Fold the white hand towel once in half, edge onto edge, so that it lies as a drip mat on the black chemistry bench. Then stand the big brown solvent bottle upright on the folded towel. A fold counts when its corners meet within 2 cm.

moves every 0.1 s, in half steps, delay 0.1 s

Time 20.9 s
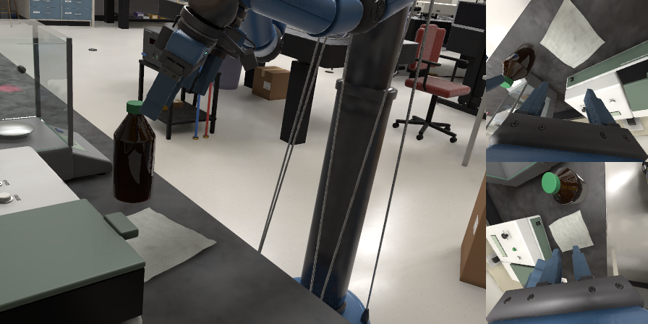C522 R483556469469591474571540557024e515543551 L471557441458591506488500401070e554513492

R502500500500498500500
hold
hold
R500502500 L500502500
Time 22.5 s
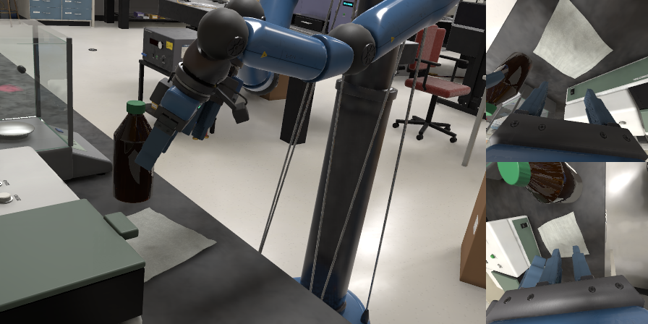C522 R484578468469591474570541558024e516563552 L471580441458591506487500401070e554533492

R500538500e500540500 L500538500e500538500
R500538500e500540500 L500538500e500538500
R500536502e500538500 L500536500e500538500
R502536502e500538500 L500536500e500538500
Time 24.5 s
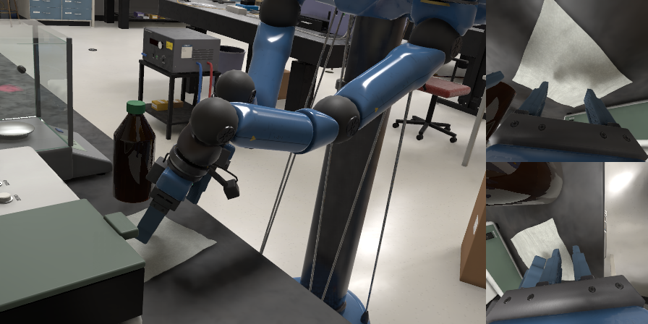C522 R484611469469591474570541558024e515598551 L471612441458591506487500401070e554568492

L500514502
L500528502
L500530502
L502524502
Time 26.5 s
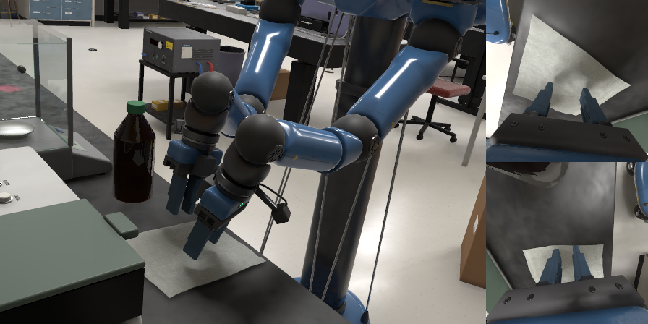C522 R482613460485598487575520563024e510586540 L495615435470594514452498412045e564575487

R498504479510500488500 L519500477487526481500
R498504479508500487500 L519498477485526481500
R496504479508500489500 L519498477485526481500
R495504481508500489500 L519498477485526481500
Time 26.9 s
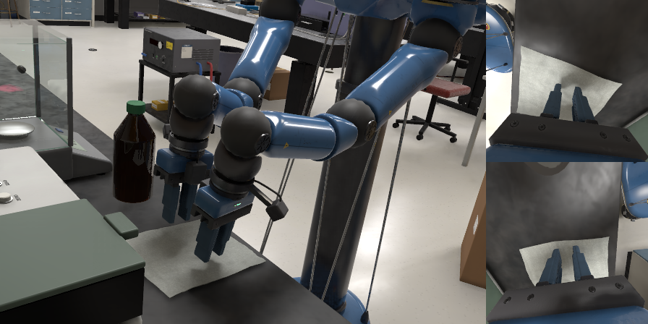C522 R482614455494600495577508564024e506574534 L499615430487599508435497424024e560567485

R497502485506500491500 L516498479487524481500
R500500490505500495500 L514498482490520486500
L508496489493512493500
hold
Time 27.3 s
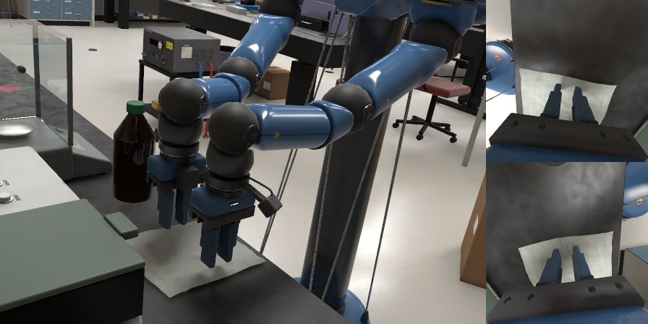C522 R481615452500600500577500564024e503562529 L503615426499600501423500436024e557560484

hold
R500500500
hold
hold
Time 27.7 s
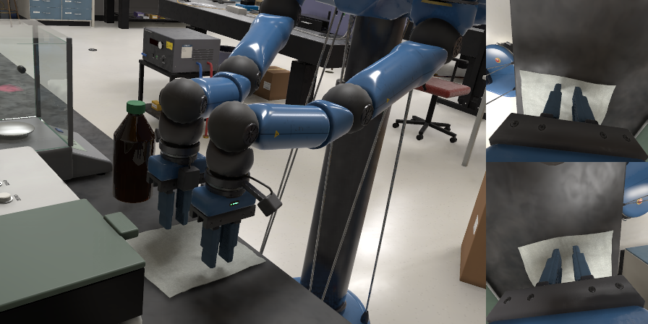C522 R481615452500600500577500564024e503561528 L503615425500600500423500436024e557560485

R498510500 L500512500
R498522500 L500524500500498500500
R498522500500498498500 L500524500
R498520500 L500520498
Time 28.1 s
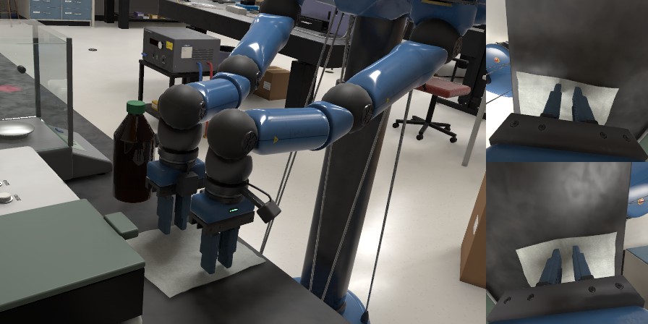C522 R481618452500600500577500564024e503561528 L503618425500600500423500436024e557560485

R498516500 L500516500
R500512502 L500512500
R500506502 L500508502
R500506500
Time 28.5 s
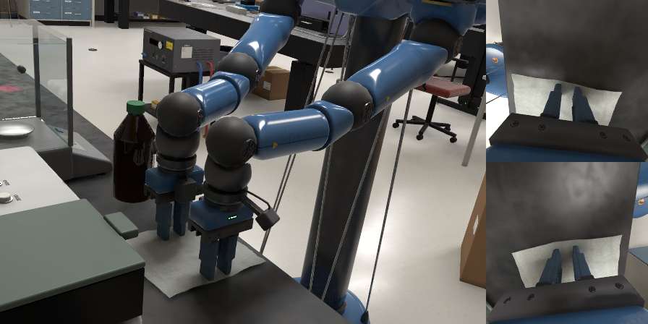C522 R480621452500600500576500565024e503559528 L503621425500600500423500436024e557559484

L500508500
R500506500500500500497 L500508500500500498497
hold
hold
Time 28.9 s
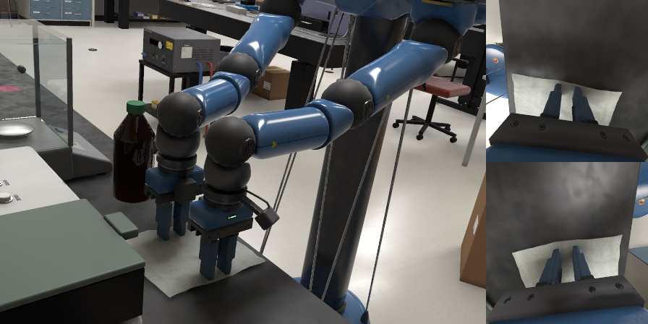C522 R480621452500600500576500565024e503559528 L503621425500600500423500436024e556558484

hold
L500508500502500500497
R500506500500500500497
L500508500500500500497
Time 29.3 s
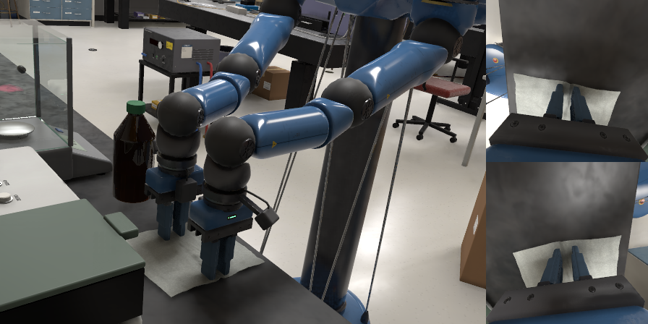C522 R480621452500600500576500565018e503560528 L503621425500600500423500436018e556557484

R500506500500500500497
L500508500502500500497
R498506500502500500497
hold
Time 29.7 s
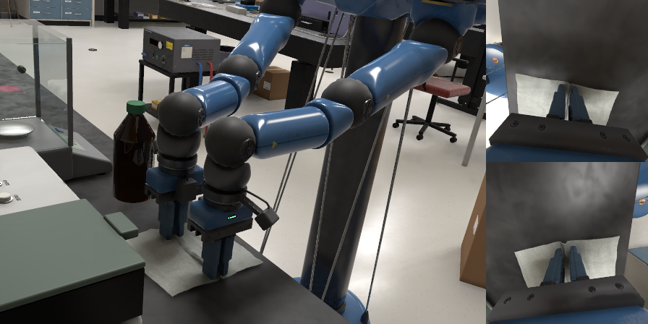C522 R480621452500600500576500565012e503561528 L503621425500600500423500436012e556557484

hold
hold
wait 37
R500506500500500500497 L502508500500500500497
hold
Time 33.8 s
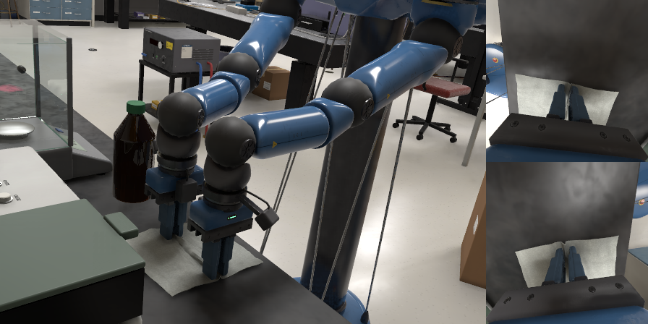C522 R480621452500600500576500565012e503559528 L503621425500600500423500436012e556557484

hold
R500506500500500500497 L500508500502500498497
hold
R498506500500500498497 L500508500500500500497
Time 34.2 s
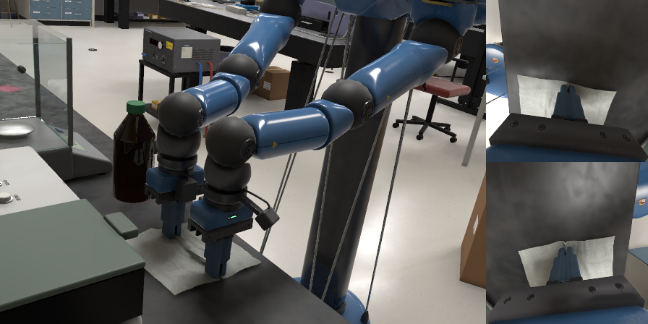C522 R480621452500600500576501565003e503560528 L503621425500600500423500436003e556557484

hold
R500506500
L502508500502500500507
hold
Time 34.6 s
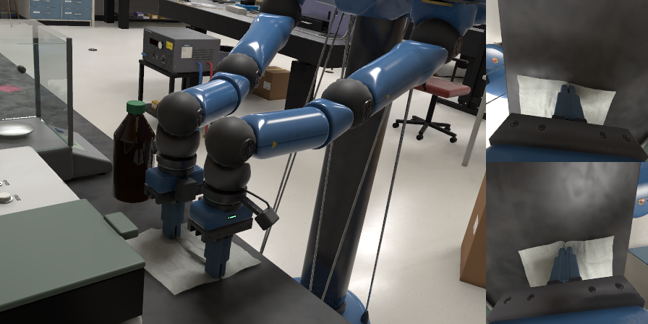C522 R480621452500600500576500565002e503560528 L503621425500600500423500436002e556558484

R500506500502500500507
hold
hold
hold
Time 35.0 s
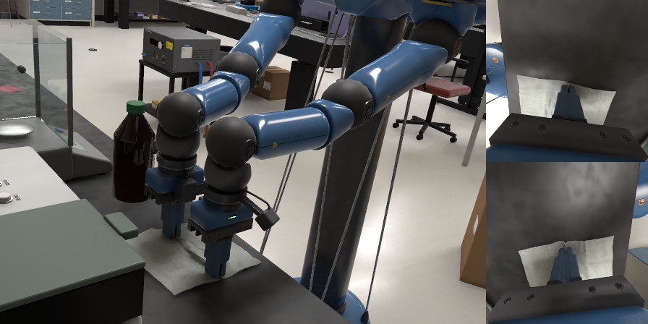C522 R480621452500600500576500565002e503559528 L503621425499600500423500436002e556558484

hold
hold
R498494500 L500496500500500500500
R494480497497500504500 L496484497498500502500
R486464489490500512500 L486466487490500510500
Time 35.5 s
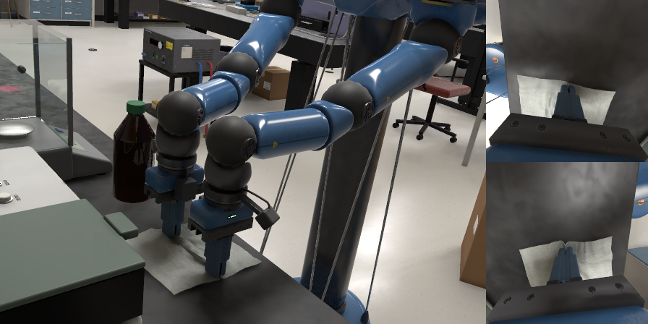C522 R480620451500600500576500565002e503559528 L502620425499600500423499436002e557559484

R479450484482500521500 L479450482482500521500
R475442479479502527500 L475442481479500527500
R472442476479502527500 L472440476479500527500
R465444471479500525500 L467442469479500525500
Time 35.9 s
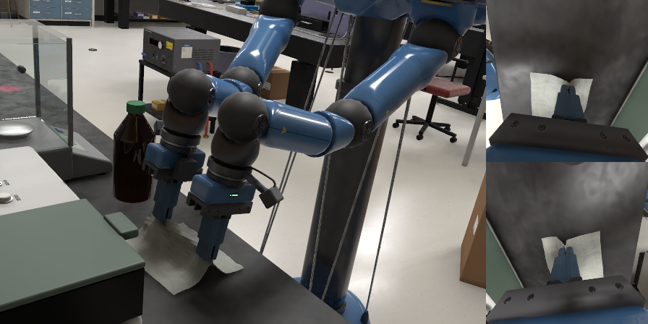C522 R475609447484598486575521563002e505567530 L497609421484598487425479437002e559568487

R461446468481500523500 L463446469482500521500
R463452469484500519500 L463452469484498519500
R470460474487500516500 L470460474487500516500
R484478487492500509500 L484476487492500509500
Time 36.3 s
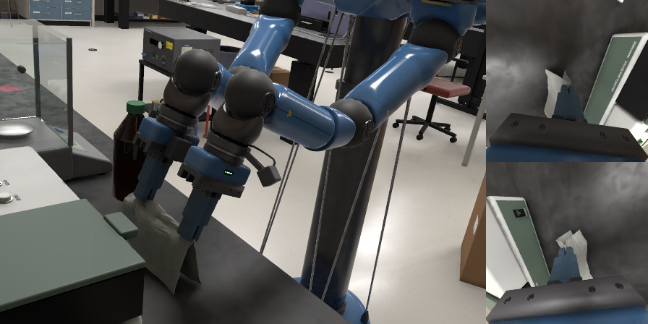C522 R467598440469591474570541559002e506567530 L490598414469591474430460441002e559568487

R496492497
hold
hold
L500500500
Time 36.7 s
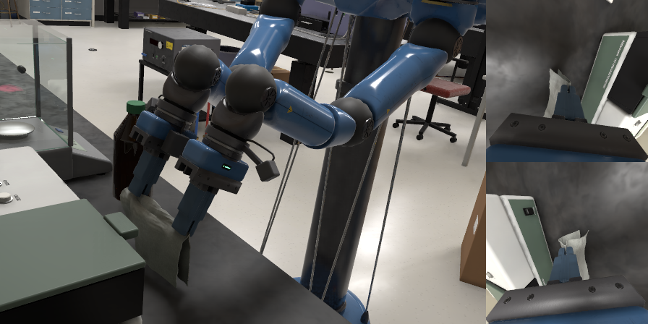C522 R466596440467590472569544558002e505566530 L488596413467590472431457442002e559567486

hold
hold
hold
hold
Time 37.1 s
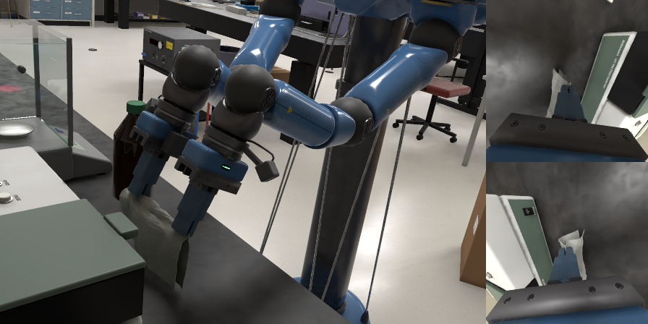C522 R466596439467590472569544558002e505566530 L488596413467590472431457442002e559567486

hold
hold
hold
hold
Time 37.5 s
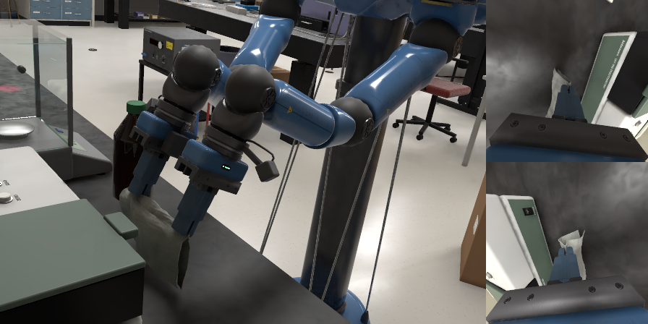C522 R466596439467590472569544558002e505566530 L488596413467590472431457442002e559567486

hold
hold
hold
hold
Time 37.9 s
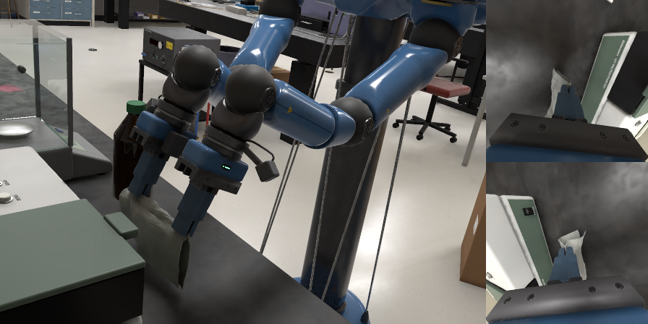C522 R466596439467590472569544558002e505566530 L488596413467590472431457442002e559567486

hold
hold
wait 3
R512512510 L512512510
R524524523 L526524523
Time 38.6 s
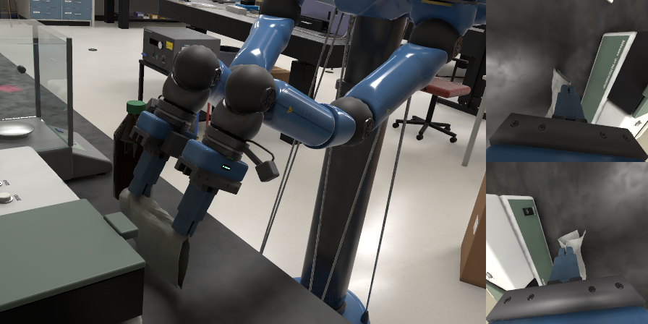C522 R466596440467590472569544558002e505566530 L489596413467590472431457442002e559567486

R538528534 L538526534
R548524539 L548524539
R551530542 L551530542
R551536544502500498500 L551538542500500498500
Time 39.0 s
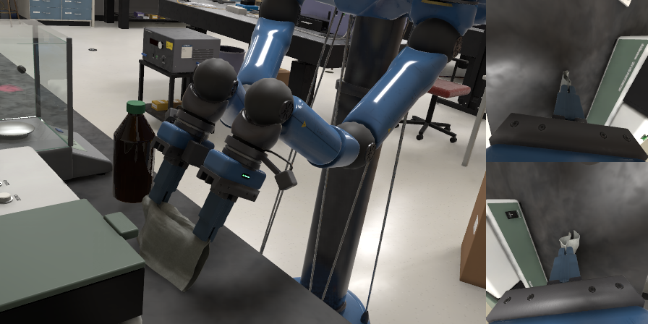C522 R475602447467590472569544558002e510578535 L498602421466590472431456442002e564581491

R549544542 L550544540503500496500
R544546537503500496500 L546546537503500496500
R542544534 L542546536503500496500
R538540534502500498500 L538542534
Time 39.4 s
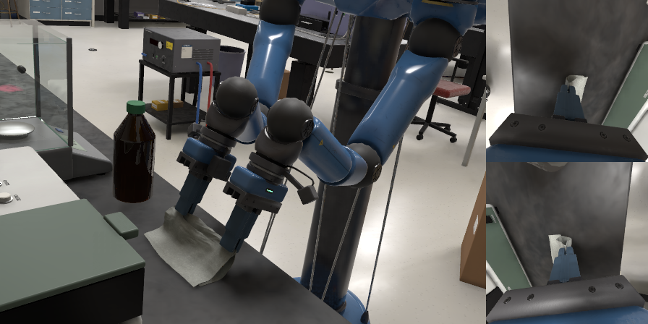C522 R486612456468591473570542558002e516590543 L508612430468591473430458441002e572594499

R535532531 L533532529
R528522524502500500524 L528522524500500500524
R514512513 L516512513
hold
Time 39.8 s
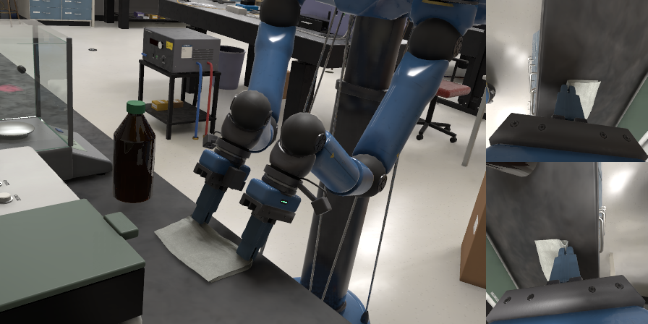C522 R493618462468591474570541559002e520597549 L515618436469591473430459441002e578602505

R500502500
hold
hold
hold
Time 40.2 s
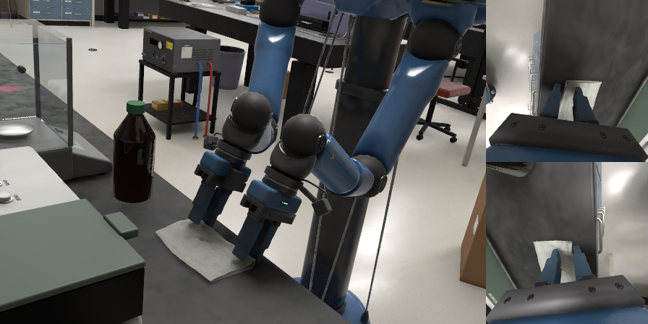C522 R493619462469591474570541559026e520598550 L515619435469591474430459441026e579603505

hold
R500498500
hold
R500498500
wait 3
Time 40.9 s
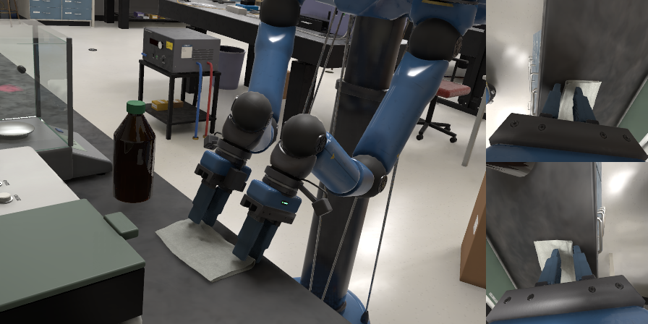C522 R493618462468591474570541559026e520598549 L515619436469591474430459441026e579603505

R500478500 L500478502
R498456500498502498500 L502454502
R492438500493506495500 L509446508490500508500
R484428501485512493500 L514448515481500517500
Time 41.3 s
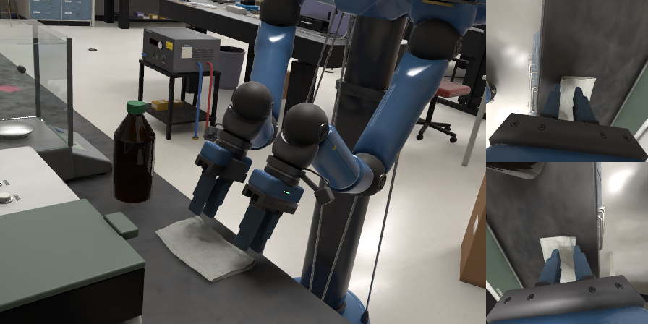C522 R492612462469591473571541558026e520596548 L515612436468591472431458442026e578601504

R479424502479516490500 L515458519480500519500
R475426503476520489500 L513470517483500515500
R471430503476522489500 L509484508490500508500
R469436502476520487538
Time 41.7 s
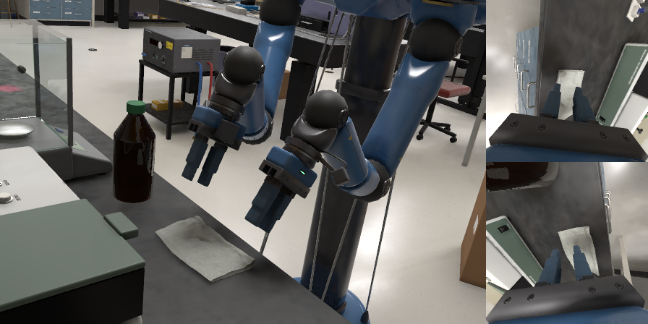C522 R487595462472588462580543541026e516594546 L519604440457581461437442449026e583607510

R469440504476520487500
R468442508476522487500
R470444511476520487500
R467446512476520487500 L500498502
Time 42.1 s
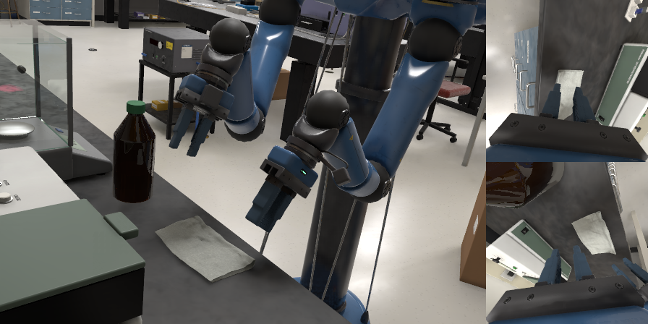C522 R480582464473583451590540519033e511592545 L518604439457581460437442449026e583607510

R466452516476522487500
R466458520478522488500
R465464524478522488500
R464468528478524486500
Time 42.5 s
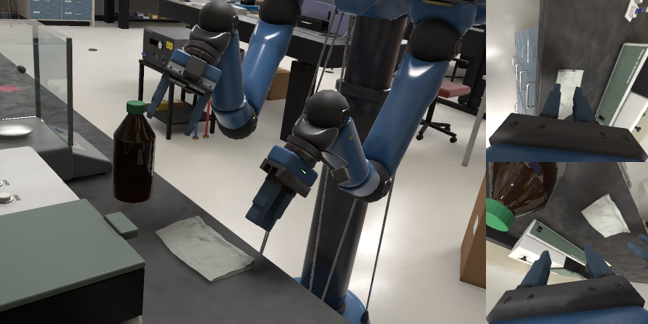C522 R473572468472576441594533497064e506592547 L518604439457581460437442449026e583607510

R464472532481524484500
R465478536482524486500
R464484540482524486500
R466490542483526485500
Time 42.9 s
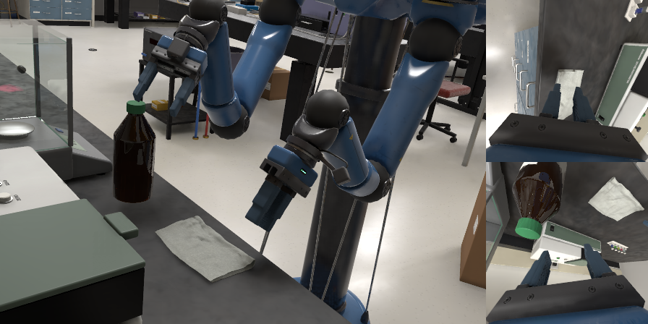C522 R465566475468569435595520475064e501593550 L518604439457581460437442449026e583607510

R465494546485526485500
R465498548486526485500
R470500541488522488500
R478500532490518490500
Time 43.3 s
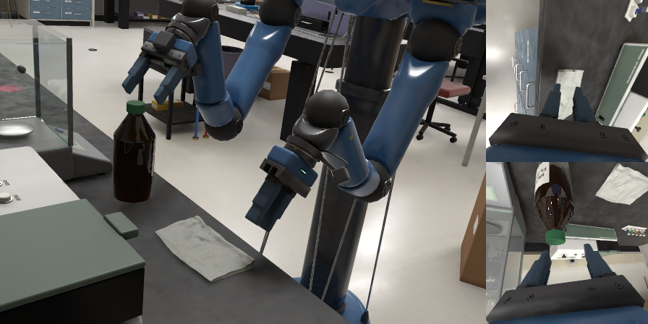C522 R457565485463566434589505455064e497597556 L518604439457581460437442449026e583607510

R488500518493510495500
hold
hold
hold
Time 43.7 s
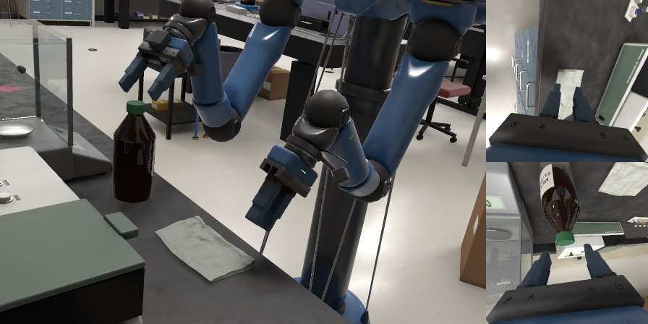C522 R455565488461564434586500449064e496599559 L518604439457581460437442449026e583607510

hold
R495514493
R490528486
R489534484
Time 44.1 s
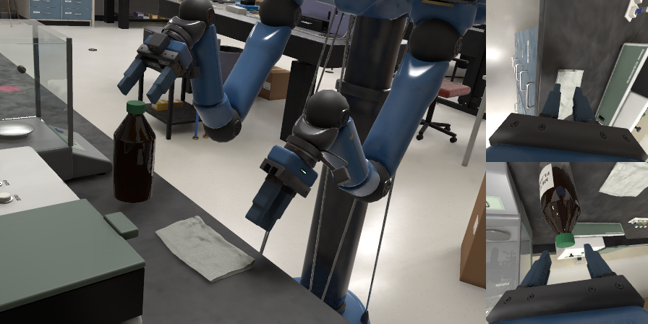C522 R454568487461564434586500450064e496599559 L518604439457581460437442449026e583607510

R491532484
R494528487
R498522491
R498510498
